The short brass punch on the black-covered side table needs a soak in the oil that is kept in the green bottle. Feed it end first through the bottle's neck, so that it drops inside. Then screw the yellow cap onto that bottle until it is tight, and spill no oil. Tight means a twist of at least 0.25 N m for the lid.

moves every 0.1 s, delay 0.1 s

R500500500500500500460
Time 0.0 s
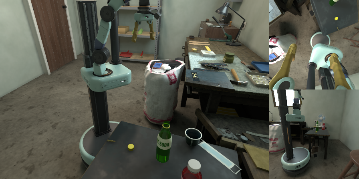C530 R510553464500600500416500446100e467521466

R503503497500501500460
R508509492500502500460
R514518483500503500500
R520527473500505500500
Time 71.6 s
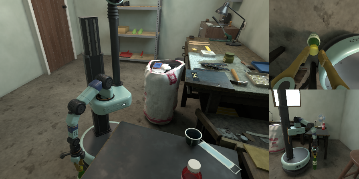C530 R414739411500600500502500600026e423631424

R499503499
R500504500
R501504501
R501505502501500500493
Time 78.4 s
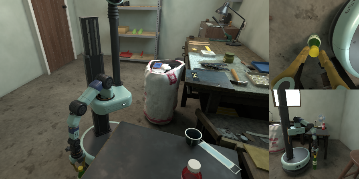C530 R414741410499600500571501571029e424634424

hold
hold
hold
R501506502
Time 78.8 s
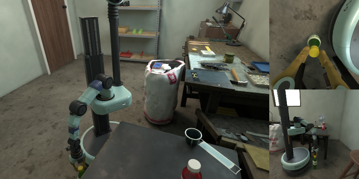C530 R414741410499600500574501567029e424634424

R501504501
R501502500500501499500
R500501500500498498500
R500500500500490498500
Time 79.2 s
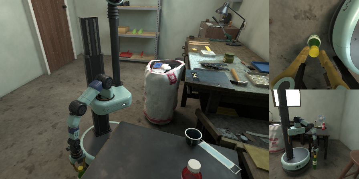C530 R414741410499600500574500567029e424634424

R501500500500481499500
R501500501500477499500
R500500501500478499510
R500500500501487500507
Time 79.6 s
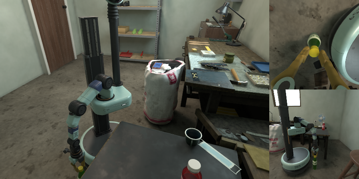C530 R414741410500600500553500585029e423634424

hold
hold
hold
R500497500
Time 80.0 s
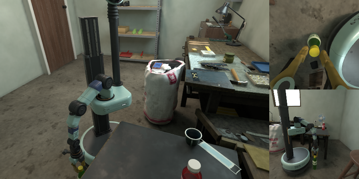C530 R414741410500600501546499589037e424634424

R500494500
R500496501500500500490
hold
R500500500
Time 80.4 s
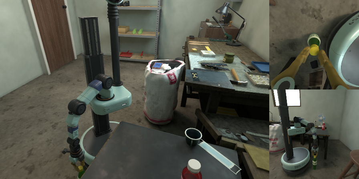C530 R414739410500600501547499589027e423632424

hold
hold
hold
R500502500
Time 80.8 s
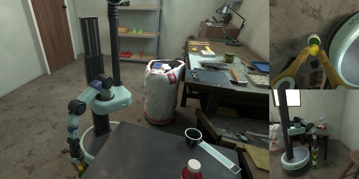C530 R414739410500600501547499589027e423632424

R499503500
R499504501
R500504501
R501504501
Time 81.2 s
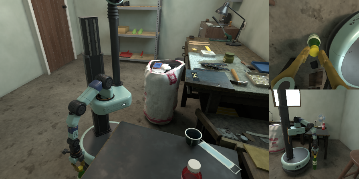C530 R414740410500600501547499588028e423633424

R501505501500500500497
R501506501
R502506502
hold
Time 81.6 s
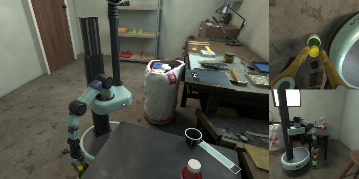C530 R414741411500600500547500588030e423634424

hold
R501505501
hold
hold
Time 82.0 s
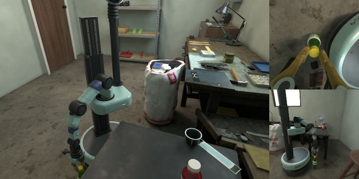C530 R414741411500600500547500588030e423634424

hold
R501502501
R500500500500499499510
R500500499500499499507
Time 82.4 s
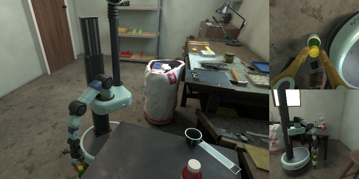C530 R414741411500600500547500588030e423634424

hold
R500500500
hold
hold
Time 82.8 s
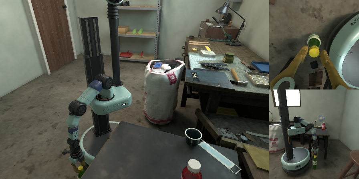C530 R414741410501600500546499589037e423634424

R500499500
R500496500
R500494500
R500496500
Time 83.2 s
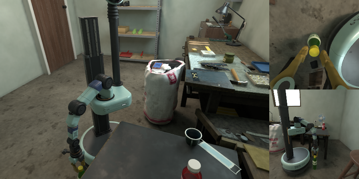C530 R414740410501600500546499589037e423633424

hold
hold
R500500500500500500477
hold
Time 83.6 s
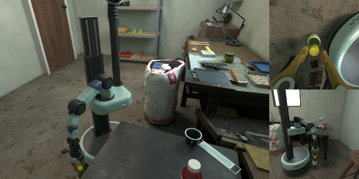C530 R414739410501600500546499589037e423632424

hold
hold
hold
hold
